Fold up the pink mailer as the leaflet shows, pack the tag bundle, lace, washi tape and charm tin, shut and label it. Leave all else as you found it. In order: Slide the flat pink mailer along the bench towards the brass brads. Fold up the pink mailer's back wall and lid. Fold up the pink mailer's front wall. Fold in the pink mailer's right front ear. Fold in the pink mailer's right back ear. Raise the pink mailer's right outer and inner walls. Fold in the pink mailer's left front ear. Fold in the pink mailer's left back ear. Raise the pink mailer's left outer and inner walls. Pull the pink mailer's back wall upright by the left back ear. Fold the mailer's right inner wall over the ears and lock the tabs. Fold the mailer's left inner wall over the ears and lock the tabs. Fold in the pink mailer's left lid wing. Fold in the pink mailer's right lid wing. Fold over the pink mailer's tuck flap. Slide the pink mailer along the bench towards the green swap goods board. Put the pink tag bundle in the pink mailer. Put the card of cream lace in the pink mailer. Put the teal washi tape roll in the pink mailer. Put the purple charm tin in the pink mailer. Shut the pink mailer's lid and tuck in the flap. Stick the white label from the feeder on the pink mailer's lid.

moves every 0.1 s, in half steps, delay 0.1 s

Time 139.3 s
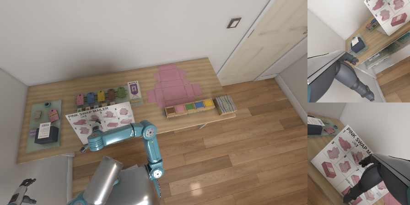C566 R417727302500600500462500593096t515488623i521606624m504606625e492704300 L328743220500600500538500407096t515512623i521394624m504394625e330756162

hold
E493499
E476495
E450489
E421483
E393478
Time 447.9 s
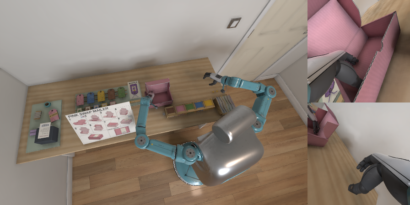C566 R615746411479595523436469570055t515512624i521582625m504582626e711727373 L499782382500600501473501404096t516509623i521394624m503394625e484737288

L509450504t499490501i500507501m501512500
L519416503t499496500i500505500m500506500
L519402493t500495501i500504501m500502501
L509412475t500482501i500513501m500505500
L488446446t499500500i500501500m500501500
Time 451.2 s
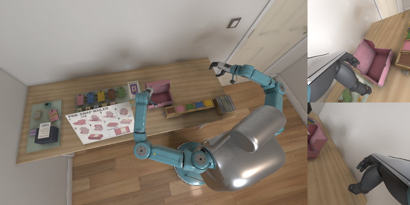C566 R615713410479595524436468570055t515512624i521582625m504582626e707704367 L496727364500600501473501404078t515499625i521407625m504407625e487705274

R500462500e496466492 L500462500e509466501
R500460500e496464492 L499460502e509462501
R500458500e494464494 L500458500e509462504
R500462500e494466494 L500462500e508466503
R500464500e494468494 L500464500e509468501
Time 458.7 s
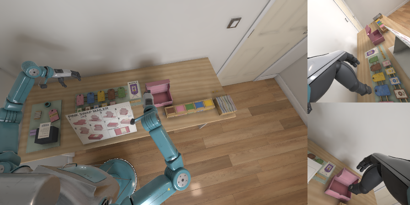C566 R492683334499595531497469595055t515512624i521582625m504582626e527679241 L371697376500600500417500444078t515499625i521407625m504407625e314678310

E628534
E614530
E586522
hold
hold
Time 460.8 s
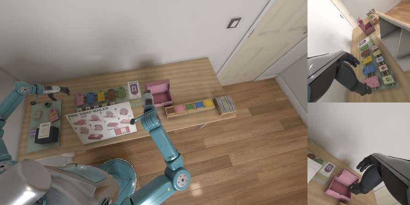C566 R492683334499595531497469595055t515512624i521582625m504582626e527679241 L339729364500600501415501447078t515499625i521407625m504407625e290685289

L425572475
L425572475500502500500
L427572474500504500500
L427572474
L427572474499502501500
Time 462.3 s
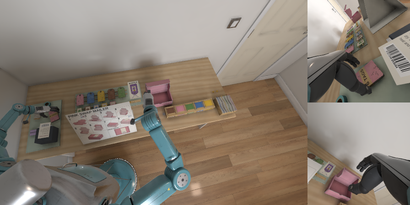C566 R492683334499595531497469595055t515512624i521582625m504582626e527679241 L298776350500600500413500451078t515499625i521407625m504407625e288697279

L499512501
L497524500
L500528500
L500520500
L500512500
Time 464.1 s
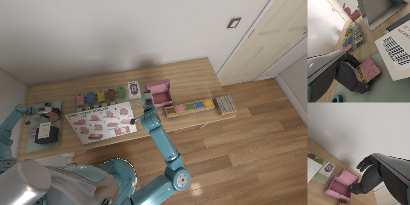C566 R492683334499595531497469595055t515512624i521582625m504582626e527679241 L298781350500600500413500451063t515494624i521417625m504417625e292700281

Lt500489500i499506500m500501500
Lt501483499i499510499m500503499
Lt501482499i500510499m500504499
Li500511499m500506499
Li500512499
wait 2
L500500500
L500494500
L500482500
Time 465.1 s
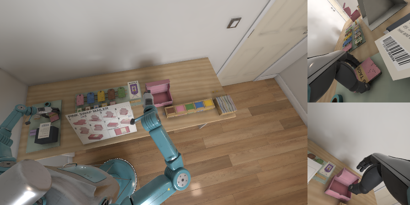C566 R492683334499595531497469595055t515512624i521582625m504582626e527679241 L298781350500600500413500451059t515492625i521418625m504417625e292700281

L500460500
L500446500
L500460500
hold
hold
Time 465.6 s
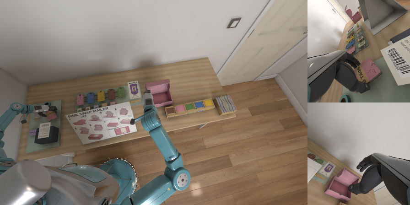C566 R492683334499595531497469595055t515512624i521582625m504582626e527679241 L298772350500600500413500451059t515492625i521418625m504417625e287694278

hold
hold
L501474501
L506448503
L527430506500492500500e470436489
L556430510500482500500e471430487
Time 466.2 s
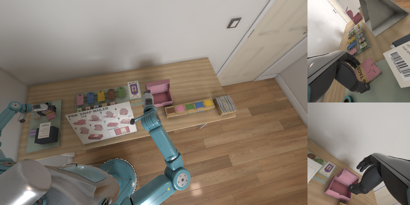C566 R492683334499595531497469595055t515512624i521582625m504582626e527679241 L298767350500600500413500451059t515492625i521418625m504417625e285691277

L576434515500474500500
L586444516500472500500
L590446517499470499500
L590448517500470497500
L590446517500470497500
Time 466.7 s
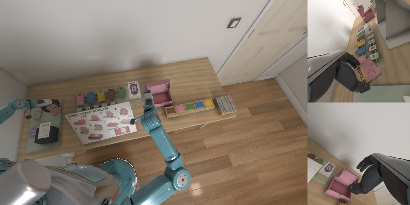C566 R492683334499595531497469595055t515512624i521582625m504582626e527679241 L317751354499600500426499433059t515492625i521418625m504417625e280677276

L590448517499470499500
L590448517500470500500
L590448517501468499500
L590448514501468499500
L591450513500468500500
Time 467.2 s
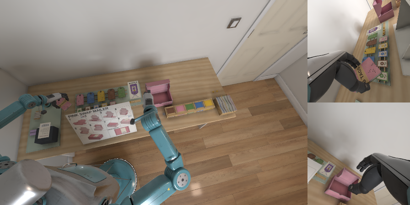C566 R492683334499595531497469595055t515512624i521582625m504582626e527679241 L341737358500600500446500416059t515492625i521418625m504417625e284682281

L591450510500466500500
L592452508501464499500
L592452505501464499500
L594454501500466500500
L594454501499466501500
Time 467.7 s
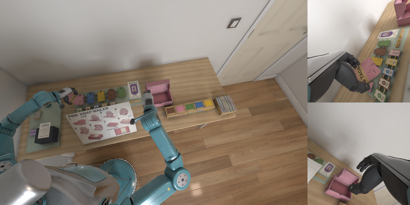C566 R492683334499595531497469595055t515512624i521582625m504582626e527679241 L365724361501600501474501403059t515492625i521418625m504417625e300693296

L595454500499464501500
L595454500500464500500
L592456500500466500500
L578462500500470500500
L561472498500478500500e576476523
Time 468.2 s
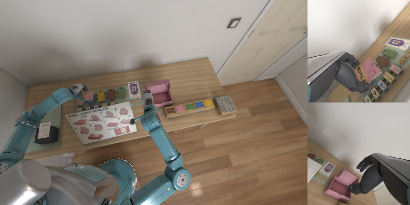C566 R492683334499595531497469595055t515512624i521582625m504582626e527679241 L389712361500600500506500400059t515492625i521418625m504417625e329695311

L533484500500488500500
L511494499
Lt500483499
hold
hold
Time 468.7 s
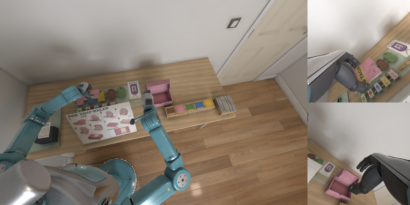C566 R492683334499595531497469595055t515512624i521582625m504582626e527679241 L398708361500600500517500401059t515492625i521418625m504417625e340691314

B501498500
B504493500
B508486501
B512478501
L504500501 B516470501
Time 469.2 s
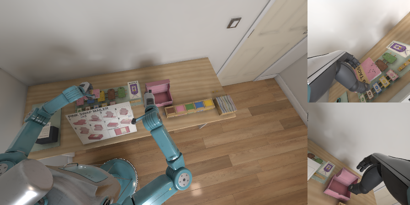C566 R495683335499595531497469595055t515512624i521582625m504582626e530679242 L400708361501600500517500401059t515492625i521418625m504417625e343692314

B519464501
B523458501
B526453502
B528448502
B530444502
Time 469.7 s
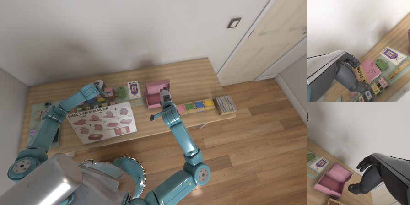C566 R518683339499595531496469595055t515512624i521582625m504582626e553679246 L423708365501600500517500401059t515492625i521418625m504417625e365692318

B532441502
B533440502
B533439502
B533439502
B533440502
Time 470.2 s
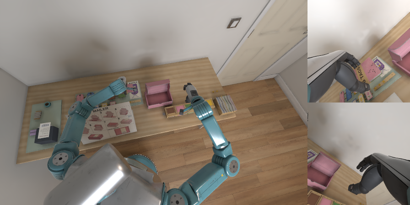C566 R553683347499595531496469595055t515512624i521582625m504582626e589679254 L458708372500600500518500402059t515492625i521418625m504417625e400692324

B532441502
Lt502483499i499511499m500505500 B531444502
B529448502
B526452502
B523457502
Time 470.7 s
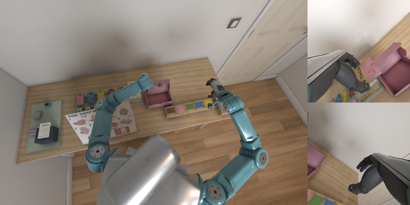C566 R587683354498595531495469595055t515512624i521582625m504582626e623679262 L492708379500600500519500402059t515492625i521418625m504417625e435691331

B520463501
B516470501
B512477501
B509484500
B505492500
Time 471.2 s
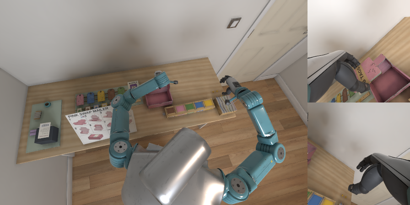C566 R608683359498595531494469595055t515512624i521582625m504582626e644679267 L512708383500600500519500402059t515492625i521418625m504417625e455691335

hold
hold
hold
hold
hold
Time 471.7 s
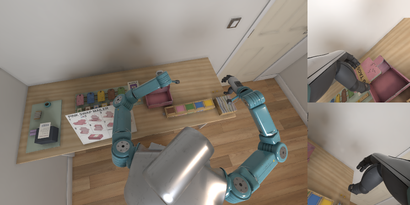C566 R609683359498595531494469595055t515512624i521582625m504582626e646679267 L514708383501600500519500402059t515492625i521418625m504417625e457691335

hold
hold
E498501
E482502
E453503
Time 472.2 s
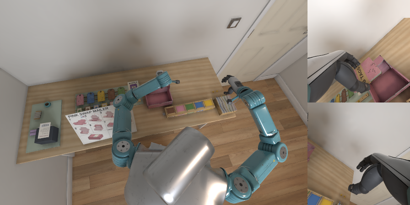C566 R610683360498595531494469595055t515512624i521582625m504582626e647679267 L514708384500600500519500402059t515492625i521418625m504417625e457691335

Lt500483498i500511499 E419505
E393506
E383507
E393507
E421505
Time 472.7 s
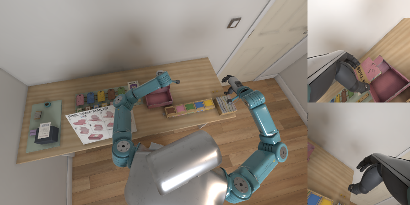C566 R610683360498595531494469595055t515512624i521582625m504582626e647679267 L514708384500600500519500402059t515492624i521418625m504417625e457691335

hold
hold
hold
hold
hold
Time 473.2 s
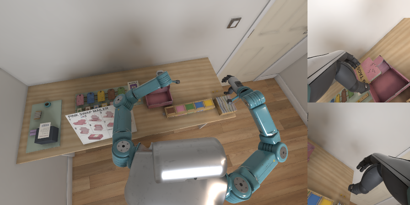C566 R610683360498595531494469595055t515512624i521582625m504582626e647679267 L514708384500600500519500402059t515492624i521418625m504417625e457691335

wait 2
L503522488
L508546475
L511568465500498500500
L511580459
L511590461
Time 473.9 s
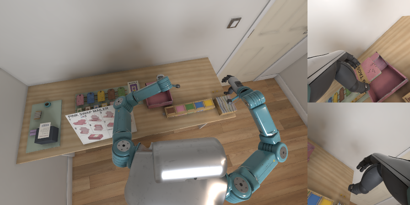C566 R610683360498595531494469595055t515512624i521582625m504582626e647679267 L516716379500600500520500402059t515492624i521418625m504417625e457697333

L508594471
L505598488500498500500e492536475
L502598506
L496594524500498500500
L493592536
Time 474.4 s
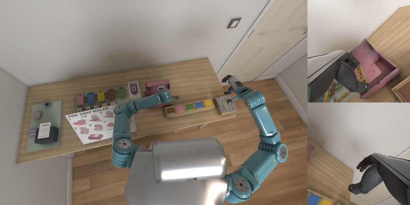C566 R610683360498595531494469595055t515512624i521582625m504582626e647679267 L518741374500600500521500402059t515492624i521418625m504417626e454708326

L493590542
L493586542500498500500
L494584532e515514493
L496582522e515514491
L499580514e517516487
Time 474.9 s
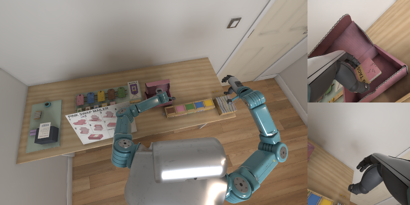C566 R610683360498595531494469595055t515512624i521582625m504582626e647679267 L516765383500600499522499403059t515492624i521418625m504417626e457713323

L499574508
L500554504
L500530502
L500514502
L498510500t502483499m500506499
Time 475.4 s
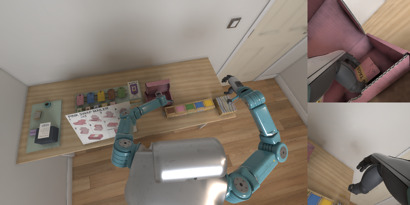C566 R610683360498595531494469595055t515512624i521582625m504582626e647679267 L516781385500600500522500402059t515492624i521418625m504417626e462717320

L500506500
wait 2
Li500510499m500505499
Lt500492500i500505500m500502500
Lt500501500i500499500m500499500
hold
Lt500501500i500498500m500498500
Lt500502500i500498500m500498500
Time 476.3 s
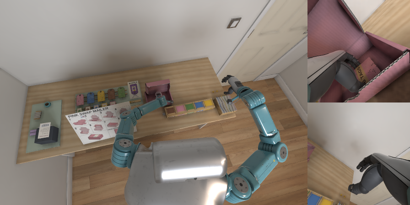C566 R610683360498595531494469595055t515512624i521582625m504582626e647679267 L516782385500600500522500403062t515494624i521417625m504416625e462717320

Lt500503500i500497500m500496500
Lt500505500i500494500m500494500
Lt500502500
hold
hold
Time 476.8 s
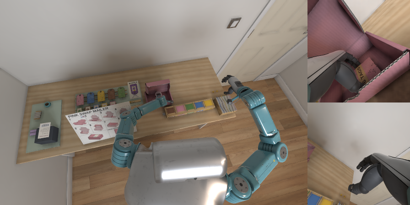C566 R610683360498595531494469595055t515512624i521582625m504582626e647679267 L515782385500600500522500403072t515498624i521411626m504411625e462717320

hold
L500498500
hold
L500498500
L500472498
L500428496
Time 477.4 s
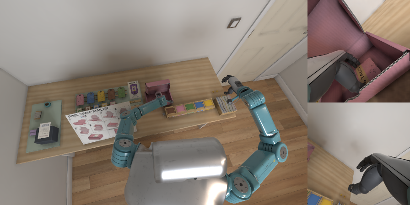C566 R610683360498595531494469595055t515512624i521582625m504582626e647679267 L515781385500600500522500403072t515497624i521410625m504410625e462717320

L497400492
L493394483e464472519
L482400471500498500500e459472515
L471410456
L462414449498496500500
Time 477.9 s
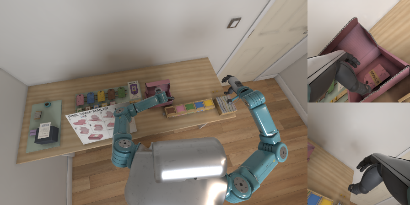C566 R610683360498595531494469595055t515512624i521582625m504582626e647679267 L513756381500600501523501403072t515497624i521410625m504410625e454712323

L456414449
L453412458498496502500
L450410472500494502500
L445410490e461460511
L441410506498496500500e461454511
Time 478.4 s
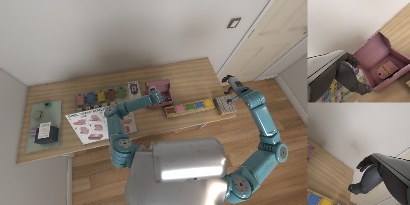C566 R610683360498595531494469595055t515512624i521582625m504582626e647679267 L501733370500600501527501404072t515497624i521410625m504410625e441706323

L438412520498496500500e465452511
L440414530498494500500e463440511
L446424530e461430511
L454438527500496500500e465434507
L471462516e480458505
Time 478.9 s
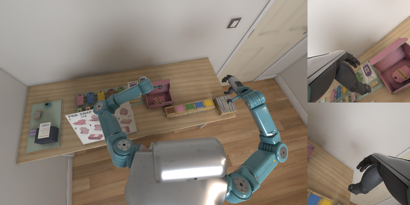C566 R610683360498595531494469595055t515512624i521582625m504582626e647679267 L486712376501600500530500405072t515497624i521410625m504410625e431692326

L487482507e492484501
hold
hold
hold
B499502500
B496508500
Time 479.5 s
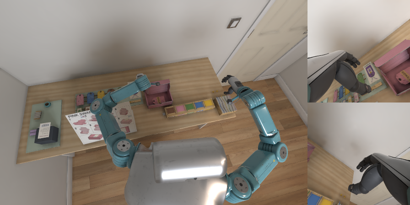C566 R610683360498595531494469595055t515512624i521582625m504582626e647679267 L483708377501600500531500405072t515497624i521410625m504410625e428687326

B492516500
L496500500500500500500 B488524499
B484531499
B480537499
L498500500 B477543499
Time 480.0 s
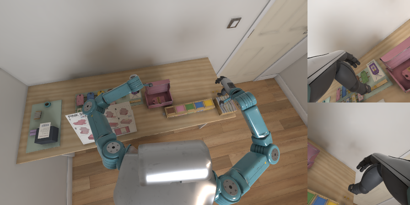C566 R597683357498595531495469595055t515512624i521582625m504582626e636679265 L471708375500600500531500405072t515497624i521410625m504410625e418687325

B474548499
B472553499
B470557499
B469559499
B468561499
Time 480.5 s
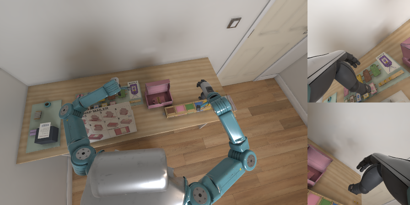C566 R566683351498595531495469595055t515512624i521582625m504582626e606679259 L440708369500600500530500405072t515497624i521410625m504410625e388687319

B468562499
B468562499
B468560499
B469558499
B471555499
